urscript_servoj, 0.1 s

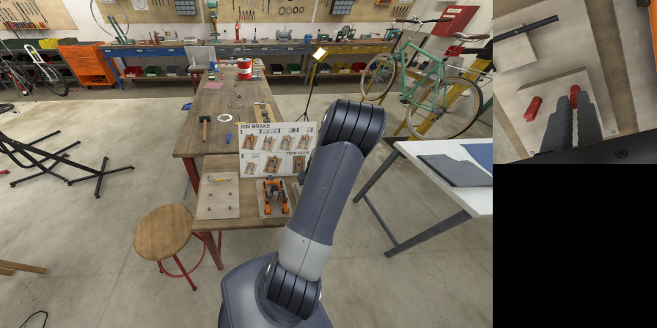R joints 43 40 94 0 46 -28, 376 -295 69, 0 0 -100, 27 96 0, 8. Torso joints 547. Camera 18 127 726, 67 -22 -71, -31 -95 0
servoj([0.7525, 0.7058, 1.6415, 0.0057, 0.7954, -0.4828])
rq_move(236)
set_torso([0.547])

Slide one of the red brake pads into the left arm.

servoj([0.7512, 0.6725, 1.6386, 0.0057, 0.8316, -0.4812])
rq_move(255)
